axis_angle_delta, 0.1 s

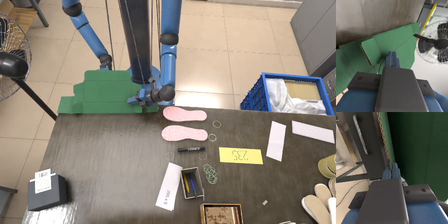R 347 -118 0, 98 20 -2, 2 1 100, 7. L 439 39 55, -6 -85 -53, 2 -53 85, 0. Base. Camera 980 226 973, -47 1 -88, -6 100 5

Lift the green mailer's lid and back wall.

right position: 0.2 0.0 0.1; rotation: 0.19 -0.23 -0.95 0.8; gripper: 0.0
left position: 0.5 0.6 1.3; rotation: -0.81 -0.03 0.59 4.1; gripper: 0.5
base: 0.0 0.0 0.0
